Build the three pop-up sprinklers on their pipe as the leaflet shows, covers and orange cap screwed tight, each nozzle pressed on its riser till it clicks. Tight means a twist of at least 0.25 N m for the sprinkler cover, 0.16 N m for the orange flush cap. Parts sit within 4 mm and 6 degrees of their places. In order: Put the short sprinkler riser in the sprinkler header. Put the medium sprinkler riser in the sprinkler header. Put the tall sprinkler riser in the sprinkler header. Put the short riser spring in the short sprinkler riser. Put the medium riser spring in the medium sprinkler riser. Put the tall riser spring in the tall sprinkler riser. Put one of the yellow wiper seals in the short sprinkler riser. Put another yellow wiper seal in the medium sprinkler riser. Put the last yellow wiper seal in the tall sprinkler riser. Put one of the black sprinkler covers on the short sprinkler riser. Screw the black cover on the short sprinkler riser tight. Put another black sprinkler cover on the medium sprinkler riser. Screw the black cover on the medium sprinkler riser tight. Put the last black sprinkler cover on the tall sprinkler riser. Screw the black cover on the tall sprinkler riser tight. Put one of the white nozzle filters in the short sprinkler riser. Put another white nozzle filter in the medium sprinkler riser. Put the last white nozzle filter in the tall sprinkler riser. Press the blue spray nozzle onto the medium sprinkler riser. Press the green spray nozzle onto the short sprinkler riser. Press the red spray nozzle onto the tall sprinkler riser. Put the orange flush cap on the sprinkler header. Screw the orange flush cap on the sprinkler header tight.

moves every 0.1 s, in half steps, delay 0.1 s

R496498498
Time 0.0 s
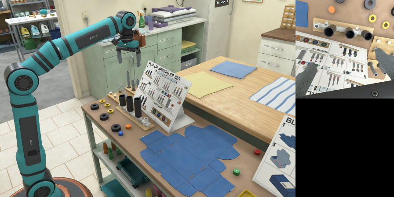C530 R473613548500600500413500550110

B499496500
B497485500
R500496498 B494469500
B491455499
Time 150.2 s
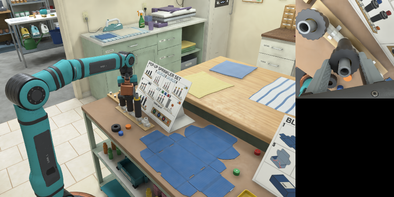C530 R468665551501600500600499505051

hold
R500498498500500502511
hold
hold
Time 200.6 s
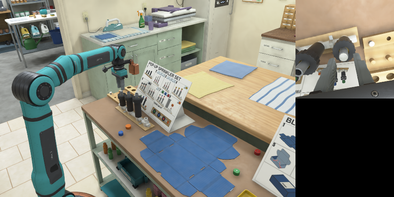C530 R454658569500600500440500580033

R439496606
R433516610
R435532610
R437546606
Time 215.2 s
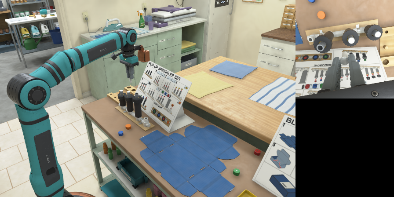C530 R474632545499600501434499576016

R533540445498508498500
R516540471
R503526490500502500500
hold
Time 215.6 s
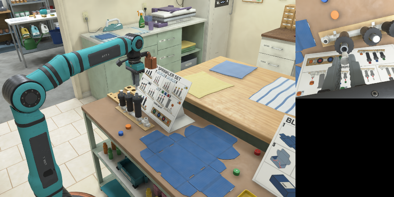C530 R481638534500600500439500579016

hold
hold
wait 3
R496500500
hold
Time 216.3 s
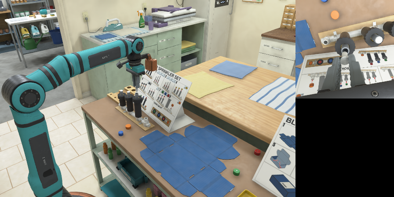C530 R481640534499600500440499580016

hold
hold
R498506498
R498516498
R498520498
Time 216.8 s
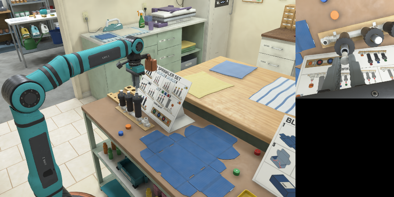C530 R481640534499600500439499580016

R498520498
R498524498
R498530498
R498530500
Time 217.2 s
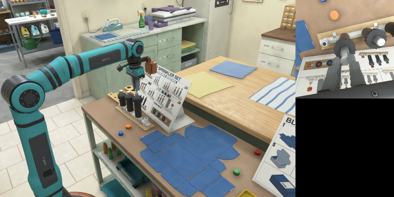C530 R481645534499600500439499580016

R498524500
hold
hold
R498498498
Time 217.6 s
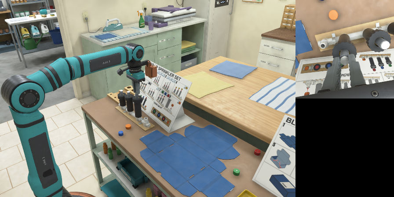C530 R481650534499600500439499580016

hold
hold
R498498498500500498527
hold
hold
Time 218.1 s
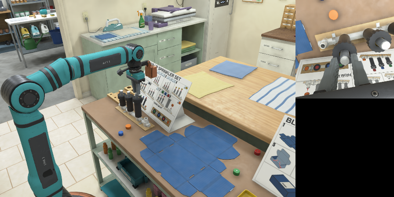C530 R481650534500600500439500580035

hold
R498488498
R496468494
R480464476500504500500
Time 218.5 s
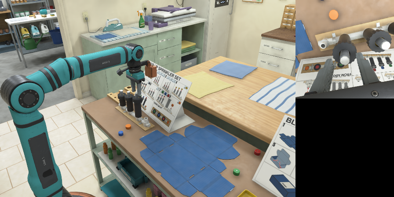C530 R481649534500600500439500580043

R455480446500506500500
R435510421500510500500
R424538410500510500500
R426560414500512500500
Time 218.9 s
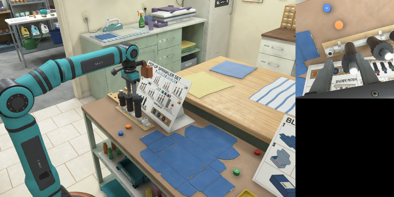C530 R473647524500600500443500582043

R433576419500514500500
R440588427500514500500
R446598434500514500500
R455606448500512500500
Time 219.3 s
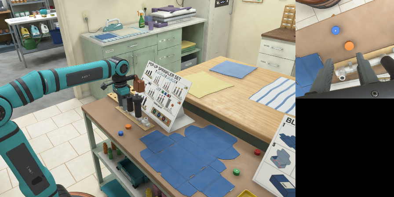C530 R461661510500600500450500586043

R467608461500512500500
R478598474
R489576485500506500500
R495548492
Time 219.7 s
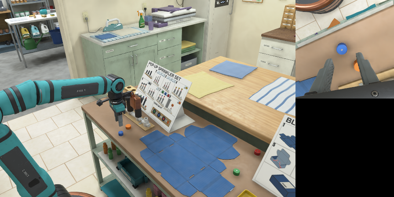C530 R456680504500600500455500589043

R498522498500502500500
hold
hold
hold
hold
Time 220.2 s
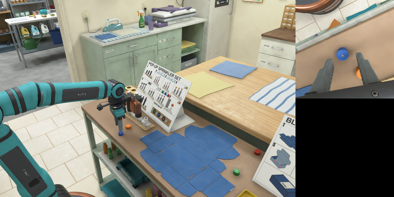C530 R456685503500600500456500590043

hold
R504514496
R505528494
R505540492
R503538494
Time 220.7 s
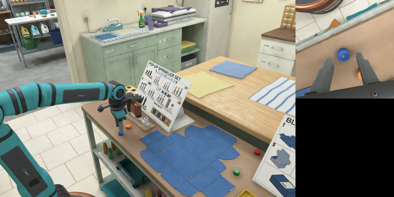C530 R456688503500600500456500590043

R502534496
R500528498
hold
R498506498
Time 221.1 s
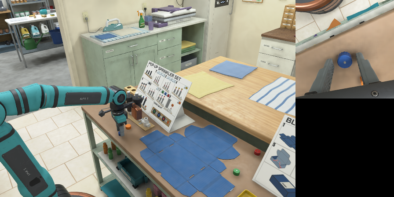C530 R457694502500600500456500590043

hold
hold
R500498500500500500471
hold
hold
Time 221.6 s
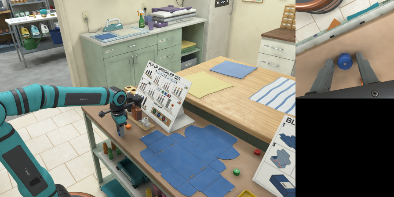C530 R457694502500600500456500590032

R498498498
R498488498
R498468498
R500438500500498500500
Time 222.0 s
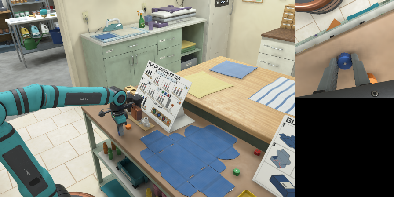C530 R457694502500600500456500590025

R500410504500496500500
R503390512500494500500
R504378522500492500500
R507376534500492500500
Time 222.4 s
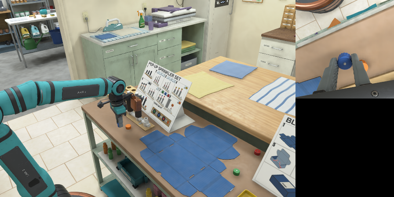C530 R457678504500600500454500589025

R510380547500490500500
R513388563500490500500
R517400577500490500500
R520412593500490502500
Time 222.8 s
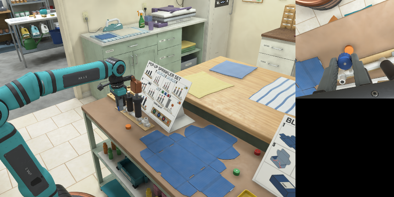C530 R459657513500600500449500586025

R523426602500490502500
R526442612500490502500
R526460618500490500500
R526484618500490500500
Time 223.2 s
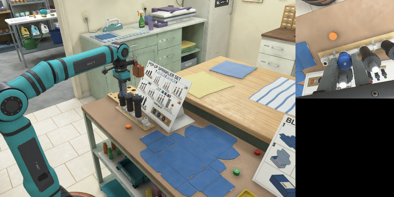C530 R463644531500600500444500583025

R523510610502492500500
R519532585502494500500
R510542551
R504536520
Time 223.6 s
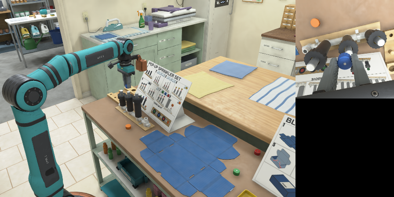C530 R468647549500600500440500580025

R498520504
hold
hold
hold
R500506498
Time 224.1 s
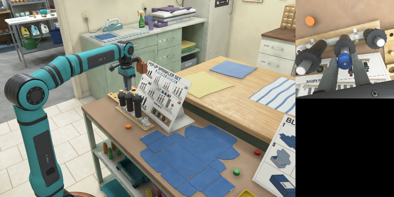C530 R468650551500600500440500580025

R500514498
R498520498
R498518500
R498514498
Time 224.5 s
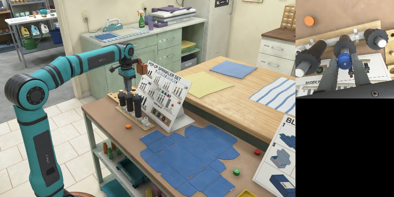C530 R468653551500600500440500580025

R500512498
R500512498
R500514500
R498516500
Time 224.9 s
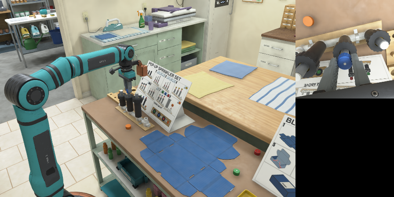C530 R468655551500600500440500580025

R498518500
hold
R500512498
hold
